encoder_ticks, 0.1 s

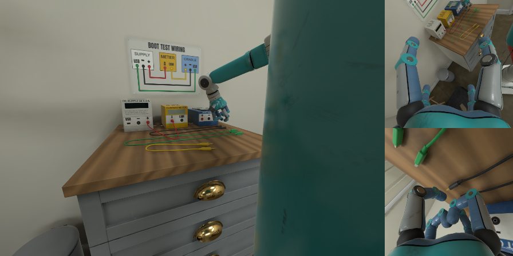R joints 69 99 -85 80 85 -89 36, 333 -714 42, -28 -36 -89, 77 -63 1, 16, tips 0 -15 111, 8 0 74, 0 15 111, -4 0 74. L joints 87 58 -15 106 -68 86 -65, 384 127 428, 26 -79 -55, -87 -45 23, 126, tips 0 73 123, 73 0 123, 0 -73 123, -73 0 123. Torso joints 406. Base. Head -58 13. Camera 127 -79 156, 52 -83 -23, -85 -53 0
2834,3173,1083,2955,3014,1041,2462,16,0,-15,111,8,0,74,0,15,111,-4,0,74,3036,2708,1878,3252,1269,3022,1311,126,0,73,123,73,0,123,0,-73,123,-73,0,123,406,0,0,2048,1389,2198

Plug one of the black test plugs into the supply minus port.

2812,3161,1077,2968,3009,1073,2474,17,0,-15,111,93,0,111,0,15,111,-91,0,113,3036,2708,1878,3252,1269,3022,1311,126,0,73,123,73,0,123,0,-73,123,-73,0,123,406,0,0,2048,1390,2198
